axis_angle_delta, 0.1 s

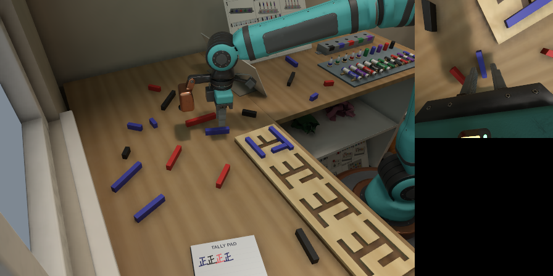R 571 401 65, 0 0 -100, -78 63 0, 30. Base. Camera 92 987 644, 51 -56 -66, -74 -67 -1

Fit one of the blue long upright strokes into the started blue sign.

position: 1.2 0.2 -1.8; rotation: 0.27 -0.33 -0.91 1.0
base: 0.0 0.0 0.0
